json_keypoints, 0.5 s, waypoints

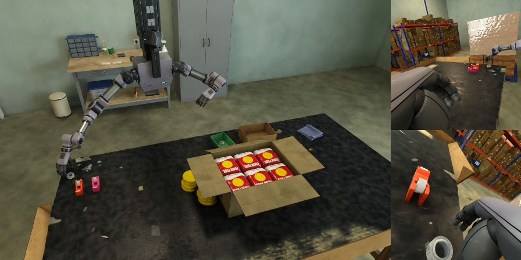R 407 -798 56, 5 -3 -100, 82 -58 6, 72, tips 14 4 124, 24 90 125, 5 90 125, -15 90 122, -36 87 110. L 400 239 357, -28 -44 -85, -59 78 -21, 48, tips 15 -15 124, 23 -78 125, 5 -78 125, -14 -78 122, -35 -79 110. Base. Camera 1950 -554 1340, -73 36 -59, 44 90 0
{"right": {"points": [400.7, -794.1, 176.0, 369.6, -771.4, 53.5, 444.3, -824.2, 59.0], "thumb": [14.5, 3.5, 124.2], "index": [24.5, 90.2, 125.2], "middle": [5.0, 90.3, 125.3], "ring": [-14.7, 90.3, 121.8], "little": [-36.4, 86.8, 109.7]}, "left": {"points": [433.8, 292.5, 459.2, 380.3, 265.7, 349.8, 420.2, 213.1, 364.1], "thumb": [14.8, -15.5, 124.1], "index": [23.3, -78.0, 125.0], "middle": [5.0, -78.0, 125.0], "ring": [-13.6, -78.2, 122.1], "little": [-34.8, -79.2, 109.8]}, "base": [0.0, 0.0, 0.000]}

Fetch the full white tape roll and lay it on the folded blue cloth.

{"right": {"points": [404.7, -789.4, 136.1, 373.0, -767.8, 13.5, 447.8, -820.7, 19.2], "thumb": [14.6, 4.0, 124.2], "index": [24.9, 90.4, 125.2], "middle": [5.0, 89.9, 125.3], "ring": [-15.2, 90.9, 121.8], "little": [-36.9, 89.9, 108.8]}, "left": {"points": [434.0, 292.6, 459.4, 380.6, 265.6, 350.0, 420.4, 213.2, 364.3], "thumb": [14.8, -15.3, 124.1], "index": [23.4, -78.1, 125.1], "ring": [-13.7, -78.3, 122.1], "little": [-34.7, -79.3, 109.8]}, "base": [0.1, 0.2, 0.000]}
